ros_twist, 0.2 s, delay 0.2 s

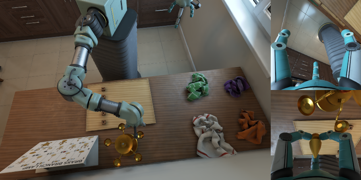R 415 -565 208, 0 0 -100, -100 8 0, 22, tips 0 -20 132, 16 9 132, -16 9 132. L 471 112 426, 0 0 -100, 0 -100 0, 142, tips 0 82 147, 71 -41 147, -71 -41 147. Base. Camera 481 -685 1010, -15 36 -92, 94 34 -2

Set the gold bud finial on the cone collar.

right_twist: {linear: {x: -0.026, y: -0.111, z: 0.175}, angular: {x: 0.00, y: -0.01, z: 0.70}}
right_gripper: {position: 0.007}
right_thumb: {thumb_x: 0.000, thumb_y: 0.000, thumb_z: 0.000}
right_index: {index_x: 0.000, index_y: 0.000, index_z: 0.000}
right_middle: {middle_x: 0.000, middle_y: 0.000, middle_z: 0.000}
left_twist: {linear: {x: 0.000, y: 0.000, z: 0.000}, angular: {x: 0.00, y: 0.00, z: 0.00}}
left_gripper: {position: 0.142}
left_thumb: {thumb_x: 0.000, thumb_y: 0.000, thumb_z: 0.000}
left_index: {index_x: 0.000, index_y: 0.000, index_z: 0.000}
left_middle: {middle_x: 0.000, middle_y: 0.000, middle_z: 0.000}
cmd_vel: {linear: {x: 0.000, y: 0.000}, angular: {z: 0.00}}
